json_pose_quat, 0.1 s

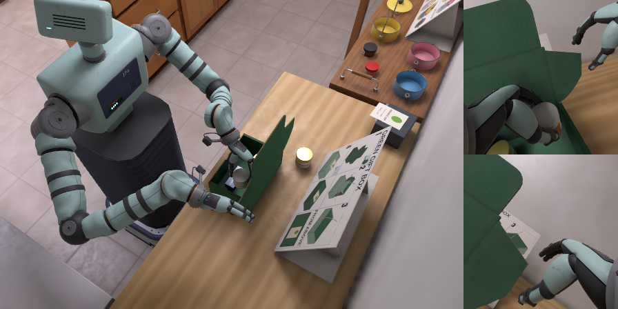R 651 -161 194, 62 20 -76, 78 -8 62, 70, tips 12 -2 104, 18 81 105, 3 80 105. L 571 -25 130, 15 -48 -86, -98 -17 -7, 46, tips 13 -9 105, 18 -67 105, 3 -68 105. Base. Camera 877 -507 1130, -31 45 -84, 85 52 -4
{"right": {"position": [0.651, -0.161, 0.194], "rotation": [0.155, 0.665, 0.662, 0.310], "gripper": 0.070, "thumb": [0.012, -0.002, 0.104], "index": [0.018, 0.081, 0.105], "middle": [0.003, 0.080, 0.105]}, "left": {"position": [0.571, -0.025, 0.130], "rotation": [0.141, 0.731, -0.630, 0.221], "gripper": 0.046, "thumb": [0.013, -0.009, 0.105], "index": [0.018, -0.067, 0.105], "middle": [0.003, -0.068, 0.105]}, "base": [0.000, 0.000, 0.000]}

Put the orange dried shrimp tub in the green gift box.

{"right": {"gripper": 0.069, "index": [0.018, 0.080, 0.105]}, "left": {"position": [0.571, -0.025, 0.125], "gripper": 0.031, "thumb": [0.014, -0.022, 0.103], "index": [0.017, -0.058, 0.104], "middle": [0.003, -0.063, 0.104]}}
